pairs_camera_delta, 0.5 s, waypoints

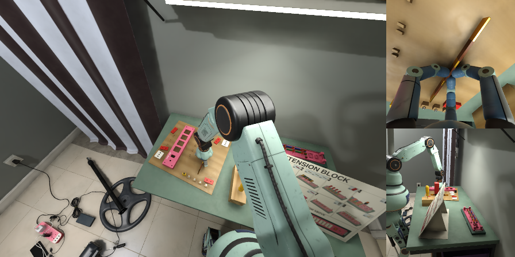R 71 194 844, 9 62 78, 91 28 -32, 6, tips 0 -11 133, 9 6 133, -9 6 133. Base. Camera 803, 0 -61 -79

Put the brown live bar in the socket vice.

position x=+0 y=+0 z=+0 grip=+10 thumb thumb_x=+0 thumb_y=-5 thumb_z=-2 index index_x=+7 index_y=+2 index_z=-1 middle middle_x=-7 middle_y=+3 middle_z=+0 | base forward=+0 left=+0 turn_left=+0.0
